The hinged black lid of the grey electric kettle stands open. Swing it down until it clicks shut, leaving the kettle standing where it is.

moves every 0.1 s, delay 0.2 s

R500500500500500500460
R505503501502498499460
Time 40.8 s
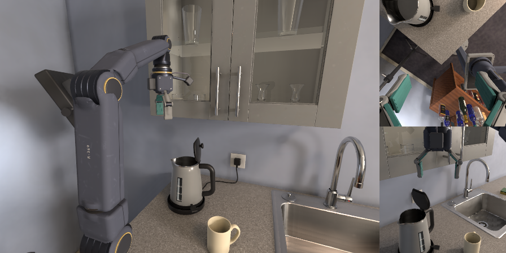C512 R478530399500600500539500408096e457506336

R512508502506494496460
R518511503509491494500
R522514504510489493500
R523515505511488493460
R524515505512488492460
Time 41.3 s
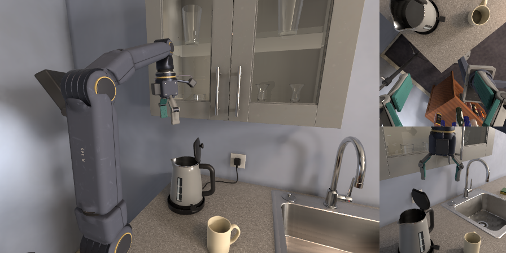C512 R484534400506599510549506413090e456506332

R524515505512488492460
R523515506512488492460
R523515507512488492460
R523515507512488492460
R523515507512488492460
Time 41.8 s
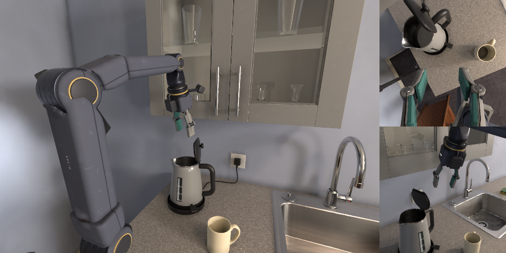C512 R499543404515592536571516431042e453507321

R523515507512488492467
R522515509512488493500
R521515510512487493500
R521515510512487492500
R521516511512488492500
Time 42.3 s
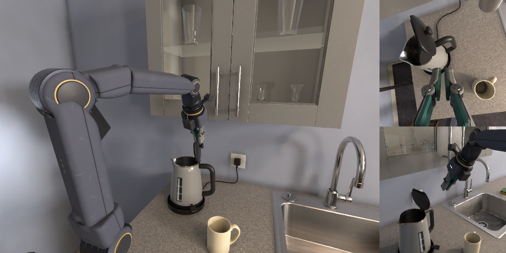C512 R510551408515581557585518451001e453507318

R520516512512488493500
R519515514512488493500e509498522
R518515516512488492500e509498531
R518515517512488492500
R514513520512488492500
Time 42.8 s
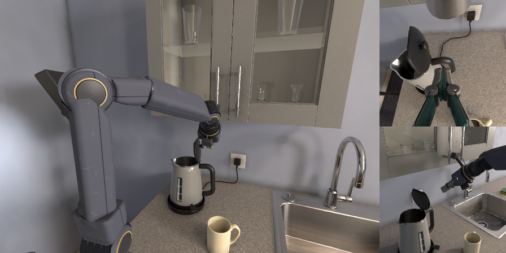C512 R522561416509562578597513479000e459506328

R510512523512488492500
R506509522511489492500
R502505518509492494500
R500502512506495496500
hold
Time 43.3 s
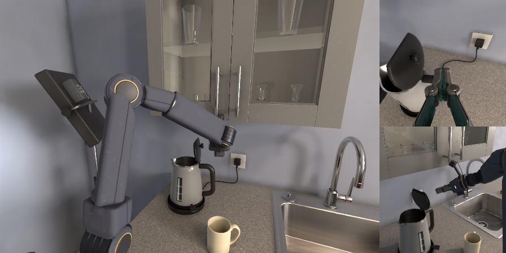C512 R527566426499545589600502500000e466508345

R499500501
hold
hold
hold
R495501512
R490502523
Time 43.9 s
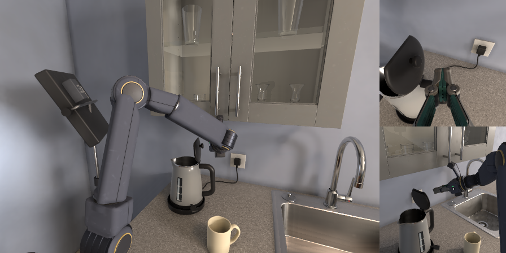C512 R527567428497542591600500503000e468509349

R486503521
R483502515
R481499510
R478496507
R473496506
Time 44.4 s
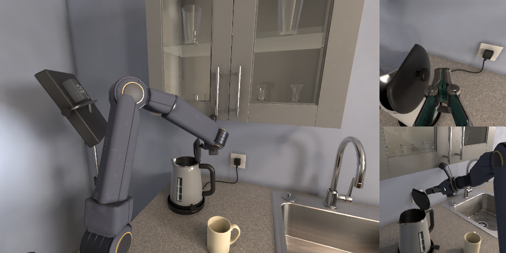C512 R521568437497542591600500503000e466509350

R469499507
R468506508
R467512508
R471516507
R477519506
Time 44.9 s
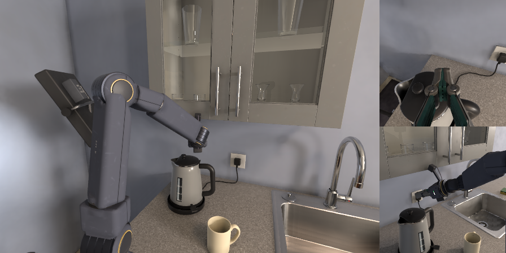C512 R505567441498542591600500503000e462507343

R483517504e503501504
R489513502
R497509501
R497507501
R500504500
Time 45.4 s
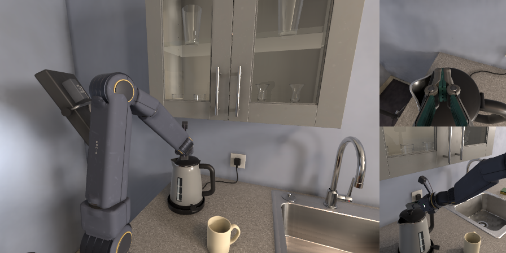C512 R494577444498542591600500503000e462507344

hold
hold
R500496495499500500540
R500489488499500500540
R501483477499500501540
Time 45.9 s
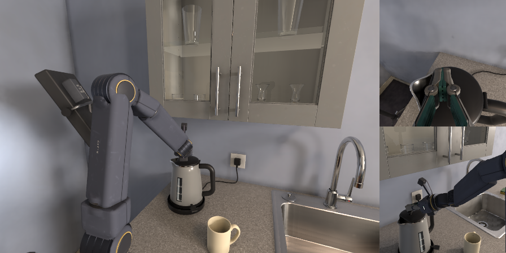C512 R494577444497541591600500503000e462507344

R502483466499500501540
R502485457500500500540
R501487454500500500540
R501490458500500500540
R501494466500500500540
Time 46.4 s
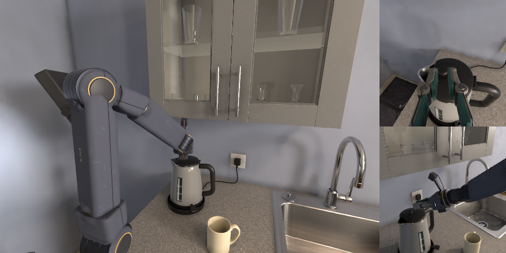C512 R494569429497542591600500503020e457506327

R501497480499499500540
R500499494499499500540
R501500500500500500540
hold
hold
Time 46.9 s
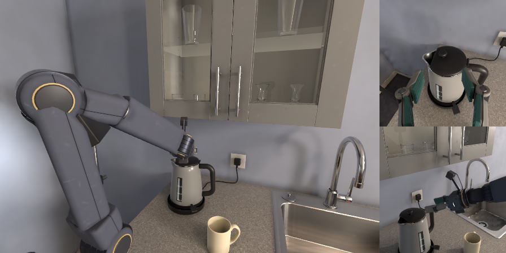C512 R494566414497542591600500503069e451508314

hold
hold
hold
hold
hold
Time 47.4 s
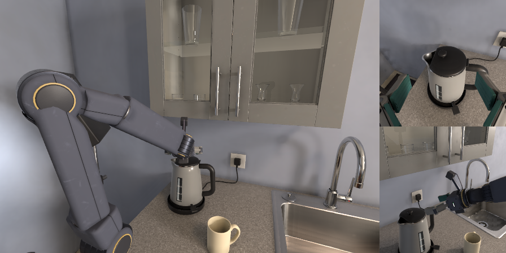C512 R495566414497542591600500503096e451508314

hold
hold
hold
hold
hold
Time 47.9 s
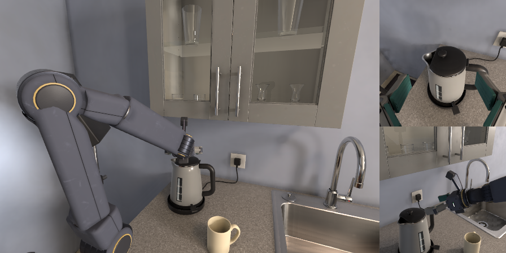C512 R495566414497542591600500503096e451508314

hold
hold
hold
hold
hold
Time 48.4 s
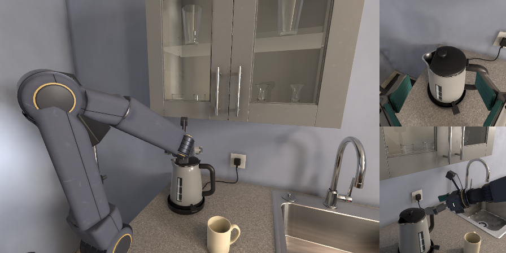C512 R495566414497542591600500503096e451508314

done
